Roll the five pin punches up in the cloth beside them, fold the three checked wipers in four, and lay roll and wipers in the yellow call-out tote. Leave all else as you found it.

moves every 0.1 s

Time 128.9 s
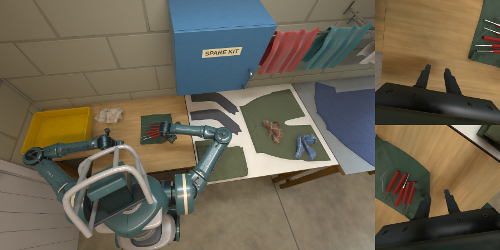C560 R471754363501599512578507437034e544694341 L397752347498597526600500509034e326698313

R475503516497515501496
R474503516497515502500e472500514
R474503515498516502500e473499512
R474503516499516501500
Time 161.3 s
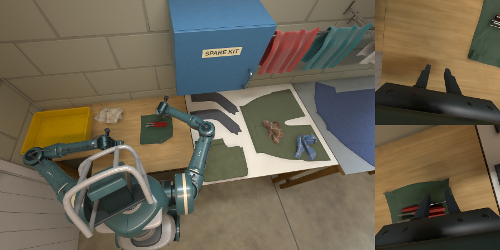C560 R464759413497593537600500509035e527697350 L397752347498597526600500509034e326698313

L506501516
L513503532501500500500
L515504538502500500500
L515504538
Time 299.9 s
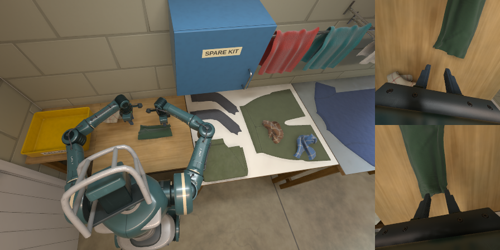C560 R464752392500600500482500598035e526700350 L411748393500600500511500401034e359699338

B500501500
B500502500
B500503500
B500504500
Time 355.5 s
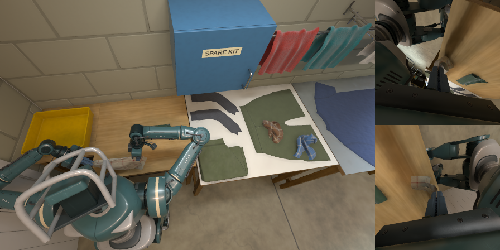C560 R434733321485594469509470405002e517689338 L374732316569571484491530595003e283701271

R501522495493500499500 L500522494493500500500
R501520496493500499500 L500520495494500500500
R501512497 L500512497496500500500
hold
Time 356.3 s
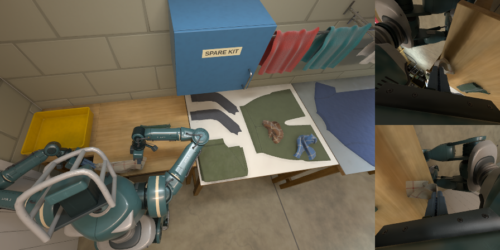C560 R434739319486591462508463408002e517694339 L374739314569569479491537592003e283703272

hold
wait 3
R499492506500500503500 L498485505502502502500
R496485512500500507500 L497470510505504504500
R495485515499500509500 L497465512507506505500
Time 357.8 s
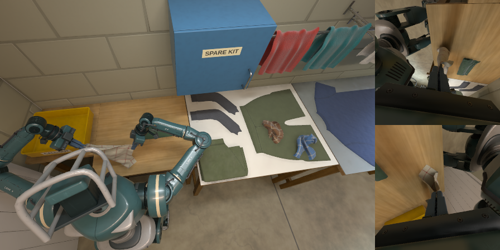C560 R424730338454580462522468408002e520701337 L371706329552585489509507599002e290690294

R480500521499501514500 L497475520512508507500
R478500521499501514500 L496476520512509507500
R477501521500500515500 L496476520512509507500
R475501521500500515500 L497477521512509507500
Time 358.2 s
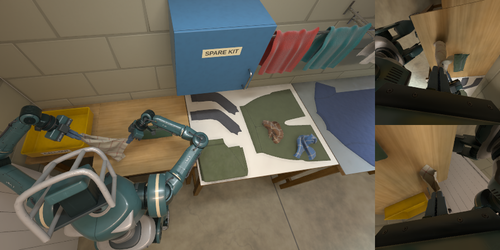C560 R414730348436566461528474408002e516707339 L370693339540591500524489596002e295682301

R474501522500500515500 L497479521512509507500
R473501521500500514500 L496480520512509507500
R472501520500501514500 L496481520512508507500
R471501520500501515500 L497481520512508507500
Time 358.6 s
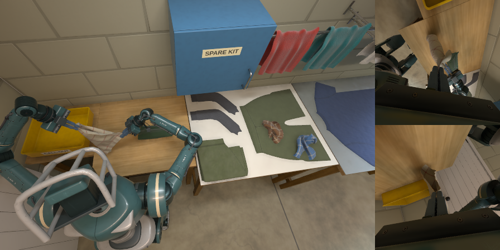C560 R402731358423551461533480408002e509716342 L368684348531594512538476589002e301677306

R472501520500500514500 L497483519512509507500e509487504
R471500519500500514500 L497485519512509507500e507485499
R471500518500501513500 L497486519511508506500e506486497
R471500517500501513500 L497487518511507506500e505489499
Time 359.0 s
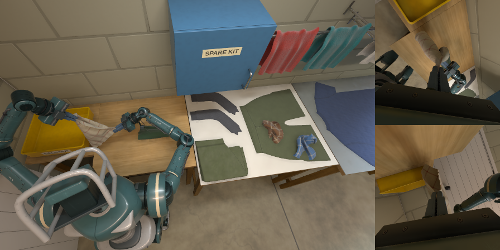C560 R389731366414534462536487408002e498724345 L367677357524594525552466578002e305671307

R471500516500500513500 L497488518511507506500
R472499515500500512500 L497490517510507506500
R473499515500501511500 L497491516509507505500
R474499514500501510500 L497492515509507505500
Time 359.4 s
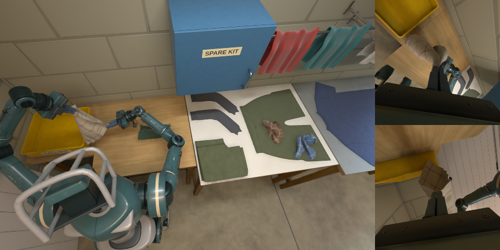C560 R377731373409518462538494408002e484730346 L366673364519591537563460566002e307668308

R475500512500500510500 L498494514509506505500
R477500511500500509500 L498496513508506504500
R481500510499501508500 L498497511507505504500
R488500506500501505500 L498498507504503502500
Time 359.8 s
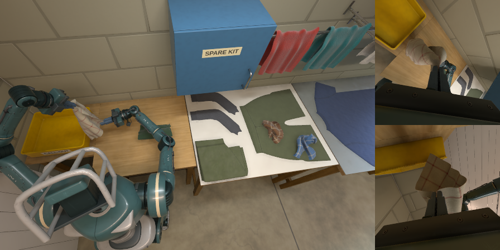C560 R367731378408505462538499408002e470733345 L365671370517587546572457555002e307668309

L500500502
R500500500
hold
hold
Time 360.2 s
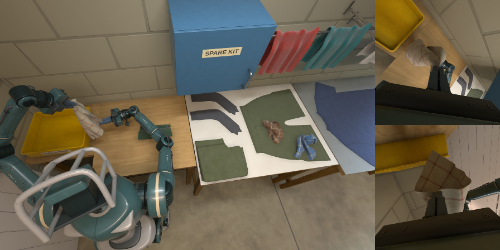C560 R366731379407503462538500407002e469733345 L365671371517587547572457554002e307669309

R500500500500500500510
hold
hold
hold
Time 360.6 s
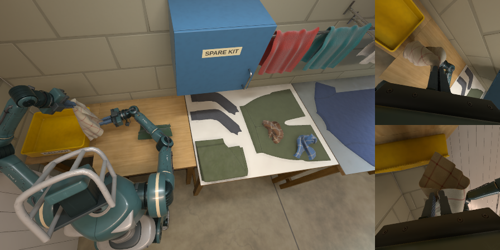C560 R366731379407503462538500407012e469733345 L365671371517587547572457554002e307669309

R500500500500499500512
hold
R500500500500500500500
hold
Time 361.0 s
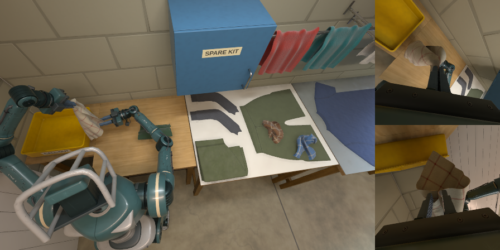C560 R366731379408503462538500408024e468733345 L365671371517587547572457554002e307669309

R501500500
R506500502
R511501504
R513501506
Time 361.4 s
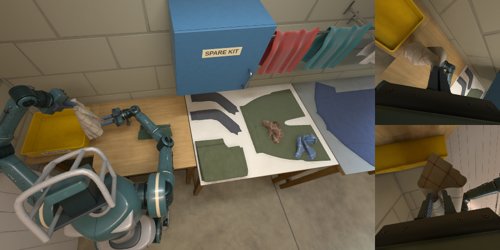C560 R368731380408504462538500408024e470733345 L365671371517587547572457554002e307669309

R513501506
R513501506
R513501505
R508501503
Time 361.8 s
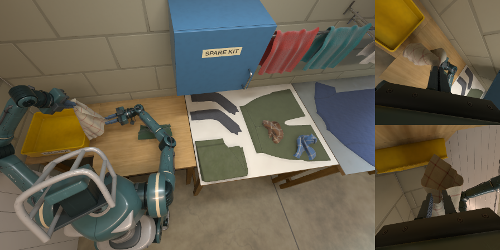C560 R374731382408503462538500407024e473733345 L365671371517587547572457554002e307669309

hold
hold
hold
hold
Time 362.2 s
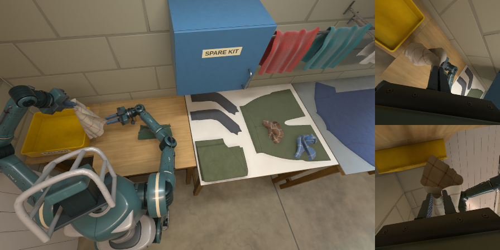C560 R375731382408503462538500408024e474733345 L365671371517587547572457554002e307669309

hold
hold
hold
hold
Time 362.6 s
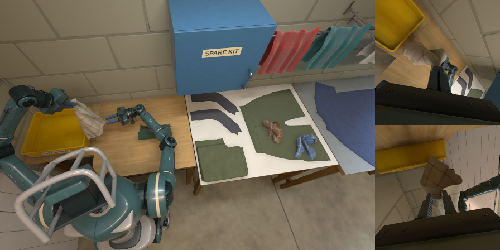C560 R375731382408503462538500408024e474733345 L365671371517587547572457554002e307669309

hold
hold
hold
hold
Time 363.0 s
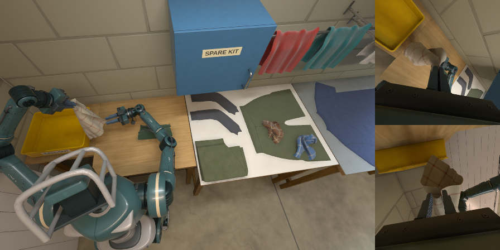C560 R375731382408503462538500408024e474733345 L365671371517587547572457554002e307669309

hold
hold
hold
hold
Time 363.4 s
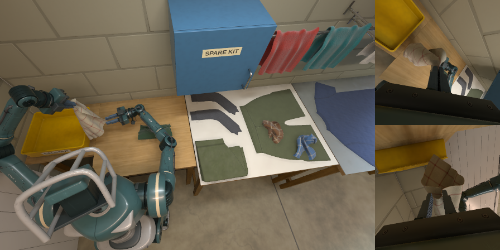C560 R375731382408503462538500408024e474733345 L365671371517587547572457554002e307669309

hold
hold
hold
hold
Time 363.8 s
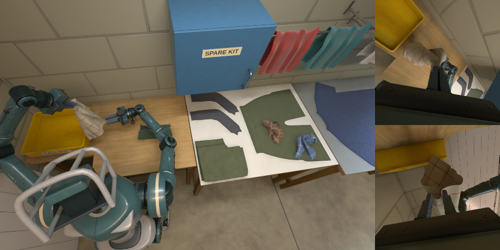C560 R375731382408503462538500408024e474733345 L365671371517587547572457554002e307669309

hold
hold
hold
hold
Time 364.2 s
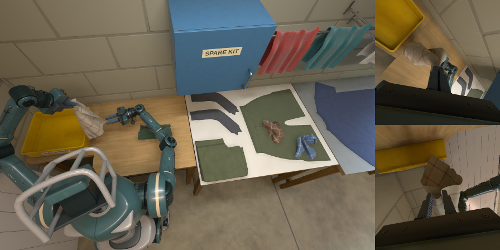C560 R375731382408503462538500408024e474733345 L365671371517587547572457554002e307669309

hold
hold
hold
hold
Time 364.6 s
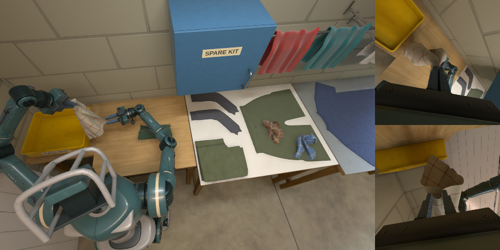C560 R375731382408503462538500408024e474733345 L365671371517587547572457554002e307669309

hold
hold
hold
R502501497
R502501493
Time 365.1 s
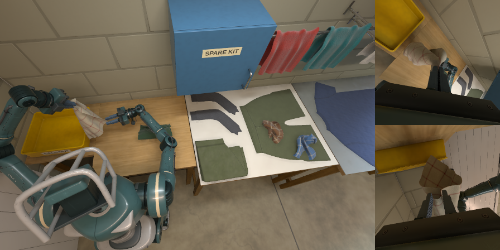C560 R375732381408503462538500408024e474733345 L365671371517587547572457554002e307669309

R498501493
R494501496
R491501496
R492500496
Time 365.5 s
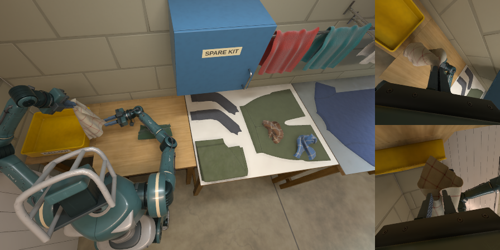C560 R372732379408503462538500408024e474735345 L365671371517587547572457554002e307669309

R495500498
hold
hold
R500499500500500500476
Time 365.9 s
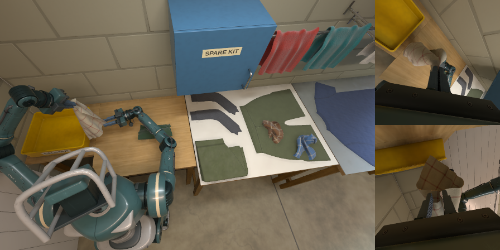C560 R372732379408503462538500408023e473735345 L365671371517587547572457554002e307669309

hold
R500500500
hold
hold
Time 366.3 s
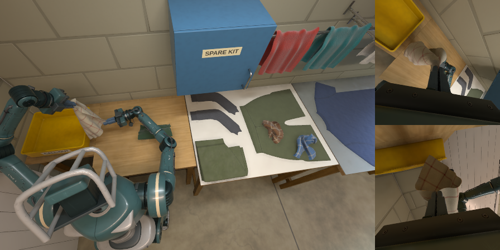C560 R372732379408504462538500408002e473735345 L365671371517587547572457554002e307669309

hold
hold
hold
hold
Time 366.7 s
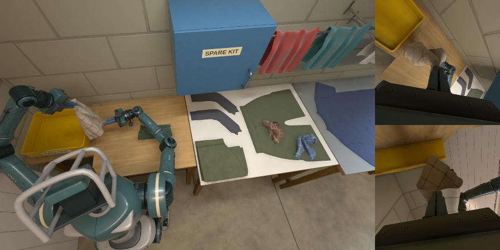C560 R372732379408503462538500408002e473735345 L365671371517587547572457554002e307669309

R509496499501501496500
R517492498502502491500
R521490497503502489500
R520490497503502490500
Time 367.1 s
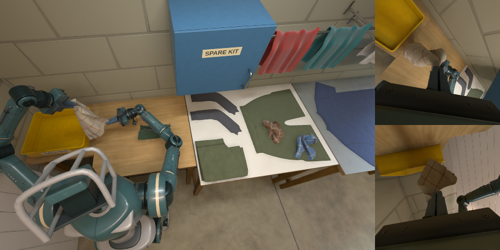C560 R379729378408516465535498406002e482731346 L365671371517587547572457554002e307669309

R520490497503502490500
R521490497502501489500e524478503
R521490497502501489500e521477503
R520490498503502490500e520479501
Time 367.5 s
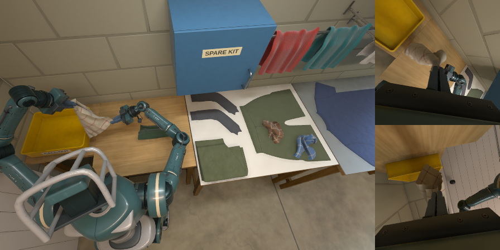C560 R388724377411532468532496405002e493722347 L365671371517587547572457554002e307669309

R520491498503502490500e519478500
R520491498502502490500e517480499
R512494498501501494500
hold
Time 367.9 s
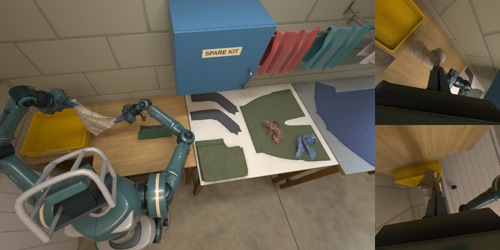C560 R394721376414542471530496405002e499715347 L365671371517587547572457554002e307669309

R500501500
hold
hold
hold
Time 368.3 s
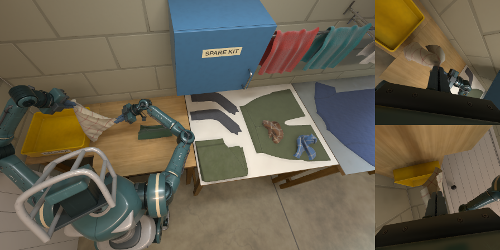C560 R394722376414542471530496405002e499715347 L365671371517587547572457554002e307669309

hold
hold
hold
hold
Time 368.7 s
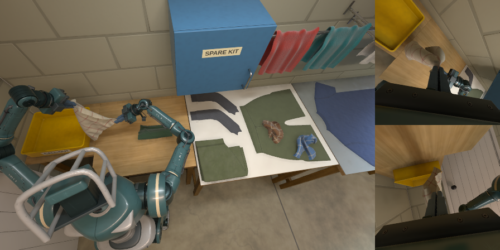C560 R394722376414542471530496405002e499715347 L365671371517587547572457554002e307669309

hold
hold
hold
hold
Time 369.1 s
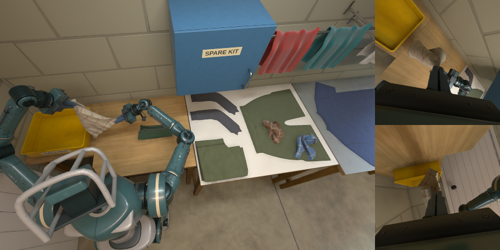C560 R394722376414542471530496405002e499715347 L365671371517587547572457554002e307669309

hold
hold
hold
hold
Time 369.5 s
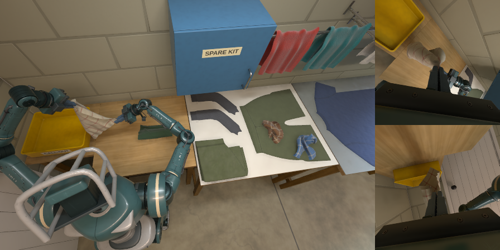C560 R394722376414542471530496405002e499715347 L365671371517587547572457554002e307669309

hold
hold
R505496499501501497500 L500500499498498498500
R511492499502501494500 L501500498496496496500
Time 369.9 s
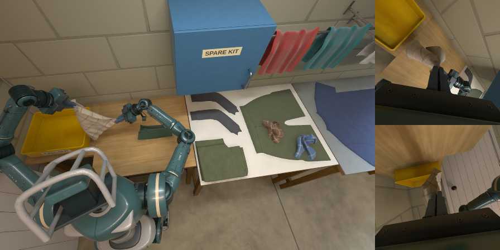C560 R395721376415544472529495405002e500714346 L364671371517587546571457555002e307669309

R515490498502501492500 L502500497494495494500
R516489498502501492500 L502501497493494493500
R517488498502502491500 L502502497492493493500
R517488497502502490500 L502503497492493492500
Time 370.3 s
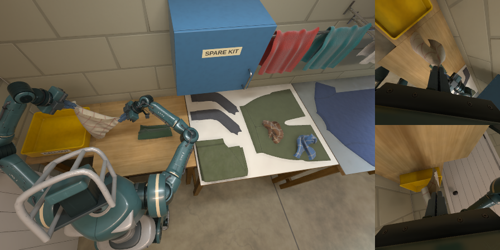C560 R403715375421556476526495404002e504706346 L365671369523590537560457568002e308669310

R518487496502502489500 L502504496492492491500
R519486497503502488500 L501505496491491491500
R519486497503502488500 L502506496490491491500e498502499
R519486497503502488500 L503507496489491490500
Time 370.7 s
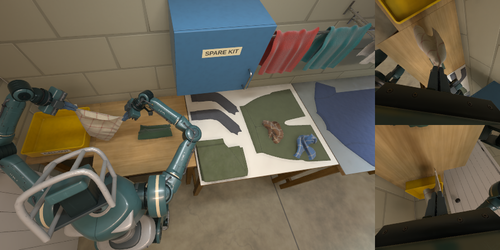C560 R411709373432570480522495403002e507697344 L366674367531591528544460581002e307670310

R518487496503502488500 L502508495490491490500
R518487496503503488500 L502510495490491490500
R517487496503503487500 L502510495490491489500
R516487496503502487500 L503512496489490489500
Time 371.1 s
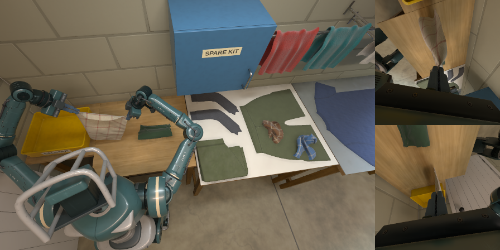C560 R419704371446583486518495402002e508688342 L367678365543589518526468591002e305674310

R515489495503502487500 L502513496489490490500
R514490495503502488500 L502514496490491490500
R513490496503502488500 L502514495490491490500
R512491496503503488500 L502515495490492491500
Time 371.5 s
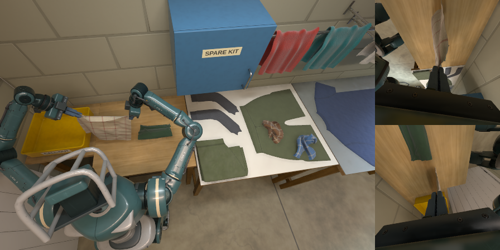C560 R425699369462592492514497401002e507680341 L368684363553584511509481598002e301680308

R511491496503503489500 L502515496491492491500
R510492496503502490500 L502514497492492491500
R508494496502502491500 L502514497492493492500
R506495497502502491500e495486496 L502514497492494493500
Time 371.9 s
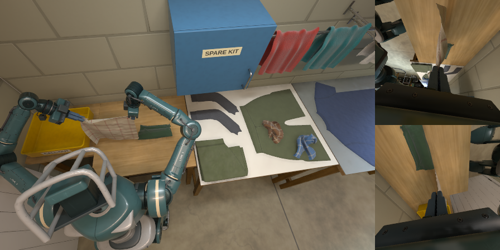C560 R429696368475597496510499401002e504674340 L369691362563578507496494600002e297685305

R505495497502501492500 L501513497494495494500
R504495497502501494500 L501511497495495495500
R502498499501501497500
R501500500
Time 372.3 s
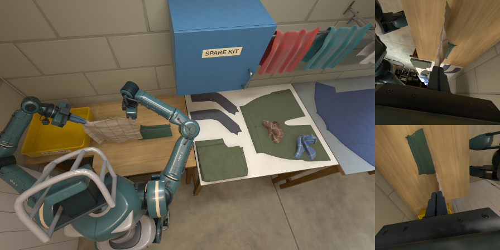C560 R430694367483598499509500400002e503670339 L369694361567574506491500600002e295689303

L500500500
L500500500499500500500
hold
hold
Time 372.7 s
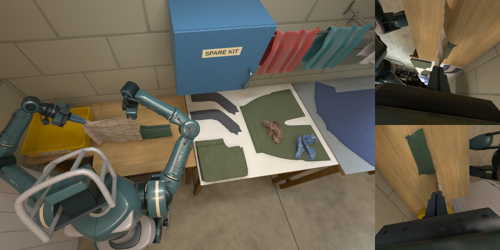C560 R430694367483598498509500400002e503670339 L369694361567574506491501600002e295689303

hold
hold
hold
hold
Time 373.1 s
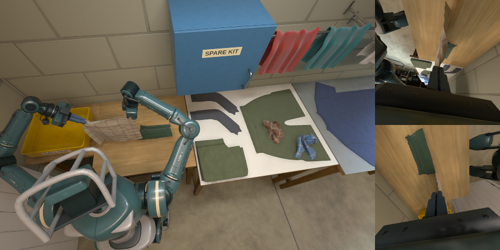C560 R430694367483598498509500400002e503670339 L369694361567574506491501600002e295689303

hold
hold
hold
hold
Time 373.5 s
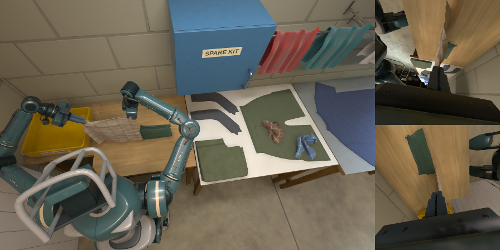C560 R430694367483598498509500400002e503670339 L369694361567574506491501600002e295689303

hold
hold
hold
hold
hold
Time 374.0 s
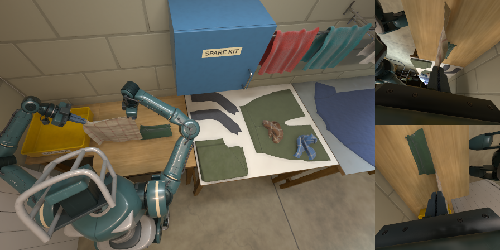C560 R430694367483598498509500400002e503670339 L369694361567574506491501600002e295689303

R501518497 L500519498
R501534494 L501535494
R501529488 L501529487e490509484
R502515481 L501514480
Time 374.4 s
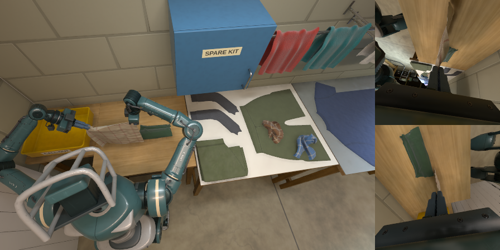C560 R431705363483598498509500400002e507675339 L370705357567574506491501600002e292693299

R503508477 L502508477
R502508477 L502509477
R502508477 L502509478
R503508477 L502508478
